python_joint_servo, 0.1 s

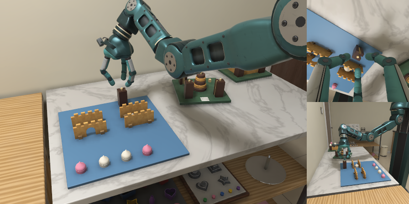R joints 6 56 59 41 -103 112, 650 9 114, 0 0 -100, -26 -96 0, 45, tips 0 -31 153, 27 15 153, -27 15 153. Torso joints 550. Base. Camera -66 398 514, 69 -51 -52, -60 -80 0
arm.servo_j([0.107, 0.970, 1.023, 0.708, -1.793, 1.963])
arm.gripper.move(0.045)
arm.move_thumb(0.000, -0.031, 0.153)
arm.move_index(0.027, 0.015, 0.153)
arm.move_middle(-0.027, 0.015, 0.153)
torso.move(0.550)
base.move(0.000, 0.000, 0.000)

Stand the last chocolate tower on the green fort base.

arm.servo_j([0.106, 0.964, 1.023, 0.711, -1.786, 1.954])
arm.move_index(0.027, 0.016, 0.153)
